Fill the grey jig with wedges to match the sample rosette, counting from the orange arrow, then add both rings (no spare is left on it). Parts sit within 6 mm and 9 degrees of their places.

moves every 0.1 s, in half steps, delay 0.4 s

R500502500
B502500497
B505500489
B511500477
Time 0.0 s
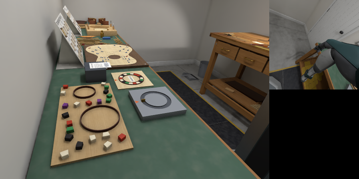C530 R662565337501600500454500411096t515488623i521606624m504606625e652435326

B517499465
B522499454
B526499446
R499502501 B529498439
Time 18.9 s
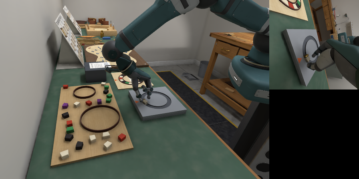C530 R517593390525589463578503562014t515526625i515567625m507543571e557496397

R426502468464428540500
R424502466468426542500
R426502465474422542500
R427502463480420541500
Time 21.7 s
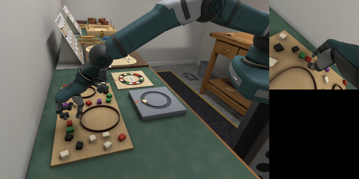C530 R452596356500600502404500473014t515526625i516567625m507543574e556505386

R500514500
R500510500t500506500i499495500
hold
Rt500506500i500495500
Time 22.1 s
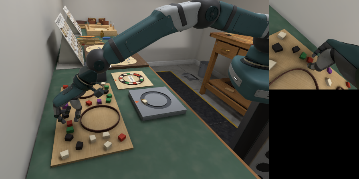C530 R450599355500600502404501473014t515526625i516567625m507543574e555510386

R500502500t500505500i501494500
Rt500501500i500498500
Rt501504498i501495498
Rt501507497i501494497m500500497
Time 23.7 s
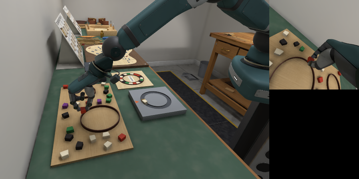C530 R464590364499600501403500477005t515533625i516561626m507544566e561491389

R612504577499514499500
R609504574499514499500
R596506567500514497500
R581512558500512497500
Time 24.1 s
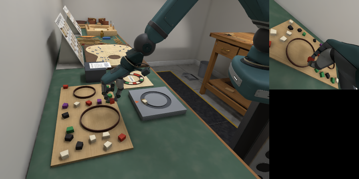C530 R488589379500600499401500485005t515533625i516561626m507544565e572473396

R555520541500508497500
R530524523500504497500
R512516511
R503508506
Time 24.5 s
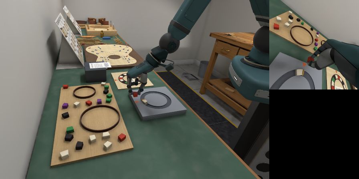C530 R511590395500600498400500496005t515533625i516561626m507545565e584462403

hold
R501502501500500500500
hold
hold
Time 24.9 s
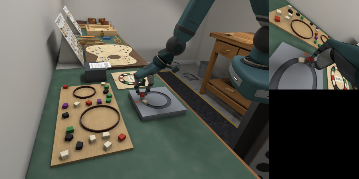C530 R515593398501600498400500498005t515533625i516561626m507545565e583462404

R501508501499504501500
R504512501497506503500
R504514501
R501514499
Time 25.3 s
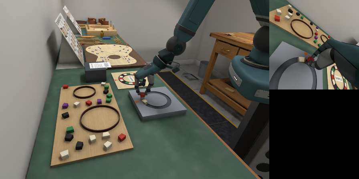C530 R516593398501600499400501498005t515533625i516561626m507545565e583462404

R500514497500500500500
R500512497
R501512499
R501512499t501505499i501495499
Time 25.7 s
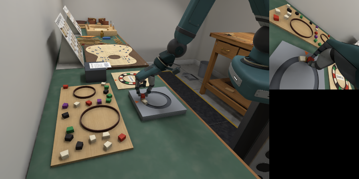C530 R516595398499600497400499501005t515533625i516561626m507545565e582463404

R500510500t500502500i500498500
Rt500499500i500501500
Rt500497500i500503500
Rt500495500i500505500
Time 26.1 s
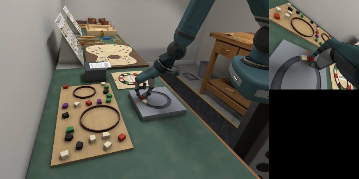C530 R516597397499600497400499500005t515533624i516562626m507545565e580465404

Rt500495499i499504499m500499503
Rm500498504
Rt500499500m500500503
Ri500499500m499500502
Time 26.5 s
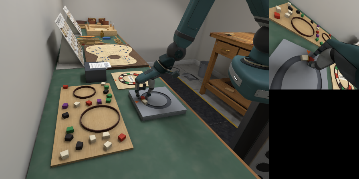C530 R516598397499600497400499500009t515531625i516564626m507545565e579465404

Ri500499500m499500502
hold
Rm500500502
Rm500500502
R500498500t500498500i500502500m500500502
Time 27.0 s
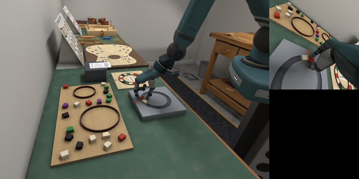C530 R516598397499600497400499500013t515527625i515567625m506543569e579465404

R500486500m500500502
R497472494499500501500i500501500m500500502
R482466475497498500500m500500502
R466468451496496499500m500501502
R447480428493494499500
R436492408492492500500
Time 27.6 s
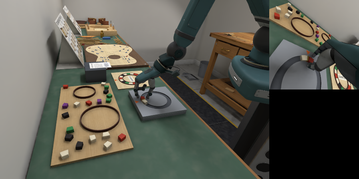C530 R516596397499600497400499500015t515525625i515568625m506543572e582463404

R431500401492492500500
R431502398492494500500
R431502398489496500500
R431502398489498500500
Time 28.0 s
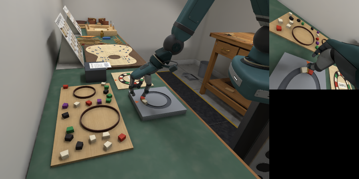C530 R509590388500600493400499498016t515525625i515569625m506543574e583463401

R433504400490498499500
R436506402492498500500
R444512416492500500500
R455520435493500502500
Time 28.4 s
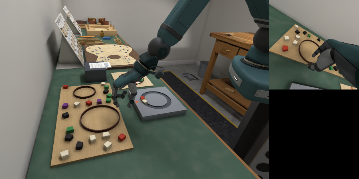C530 R494590367501599487400500493016t515525625i515569625m506544574e576470392

R471528458496500502500
R487530479
R496520493
hold
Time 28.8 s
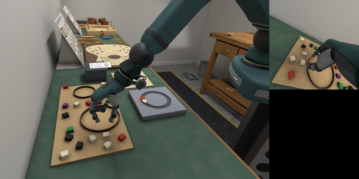C530 R481591346502598481400501492016t515525625i515569625m506544574e569480384

hold
hold
R491510497
R483520495
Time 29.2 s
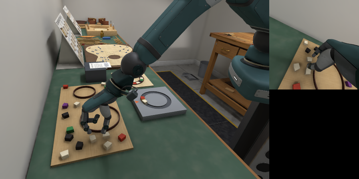C530 R477596340502598479400501492016t515525625i515569625m506544574e566487381

R486524495
R494522500
R500514500
R500510500t500506500i500495500
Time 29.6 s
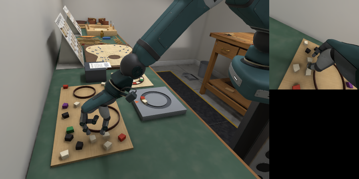C530 R475597340502598479400500492016t515525625i515569625m506544574e565488380

R500506500
Rt500506500i500495500
Rt500505500i500495500
Rt500505500i500495500
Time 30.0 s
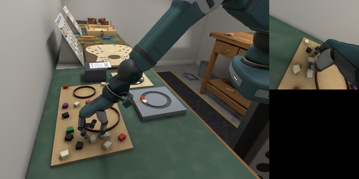C530 R474600339502598479400500492016t515525625i515568625m506544574e563492380

Rt500501500i500498500
Rt501504498i501496498m500500499
Rt501507497i501493497m500500497
Ri501494498
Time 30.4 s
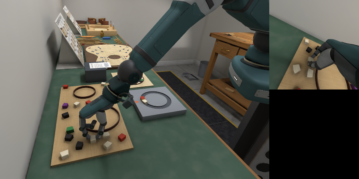C530 R474601340502598479400500492006t515532625i515563626m506544574e563492380

Rt500508498i501494498m500500497
R500500500i501494499m500500497
R500484500m500500497
R503466506m500500497
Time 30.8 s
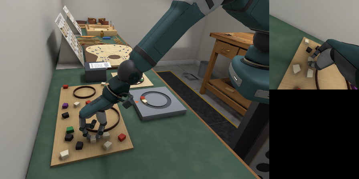C530 R474601340502598479400500492005t515532624i515561625m506544573e563492380

R518454528500504500500
R537454554499508499500t500506499i501492498m500500497
R556468581499512499500
R567486600499516499500
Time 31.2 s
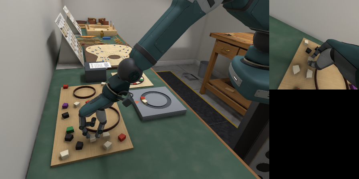C530 R474597340502598479400500492005t515533624i516562626m506544569e565489380

R573498609499518499500t501507498i501494498m500501498
R575502613499520499500
R576502614499522499500
R576502614499522499500
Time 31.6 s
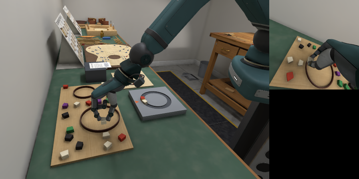C530 R483590353500598478400500499005t515532625i516561626m507544566e570479385

R573504614499524499500
R572506613499526499500
R564508600499524499500
R554512585499520499500
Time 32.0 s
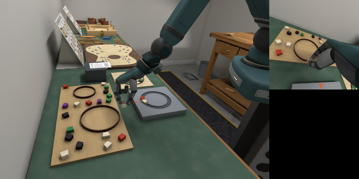C530 R499589376496597476401500514005t515533624i516562625m507545564e578468395

R537520560501514499500
R521524536501508499500
R509518517
R502506507
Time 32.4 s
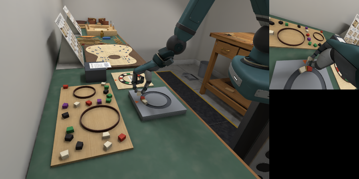C530 R514590398492597475405500531005t515533624i516562625m507545564e584462405

hold
hold
hold
hold
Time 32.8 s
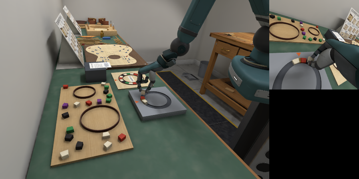C530 R517593404491597476407501536005t515533624i516562625m507545564e583462408

R500508500500500497500
R500514500500500494500
R497516497498500496500
R498514496
R498512496
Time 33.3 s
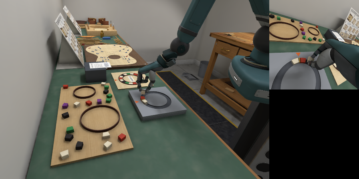C530 R517593404492597476407501536005t515533624i516562625m507545564e583462409

R500512497
R500514497
R500512500t500505499i500495499
R500508500t500502500i500498500
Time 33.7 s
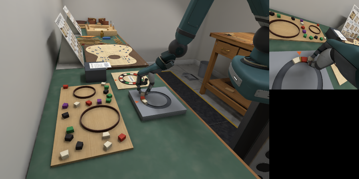C530 R517596404494597476407503536005t515533624i516562625m507545564e581464408

Rt500499500i500501500
Rt500497500i500503500
Rt500496500i500504500
hold
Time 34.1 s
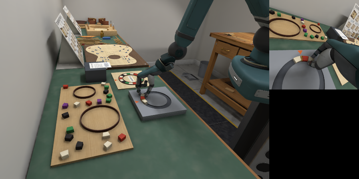C530 R517598403494597475407504536006t515533625i515562626m507545564e579465408

Rt500497500m500500502
hold
hold
Rm500500502
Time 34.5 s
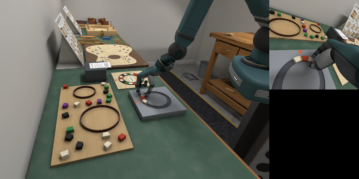C530 R517598403494597475407503536011t515529625i515565626m507545564e579465408

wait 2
R500486500t500499500i500501500m500499503
R496470496m500498504
R481464474496498502500
R463468446493496504500m500499503
R446482423492494506500
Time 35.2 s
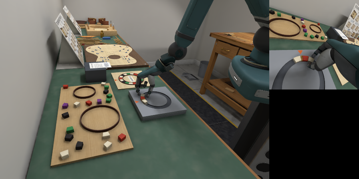C530 R517597403494597475407503536013t515527625i515567626m507545568e580464408

R436494405490492507500m500500502
R431500398489492506500
R430502397487494507500m500501502
R431502395487496507500
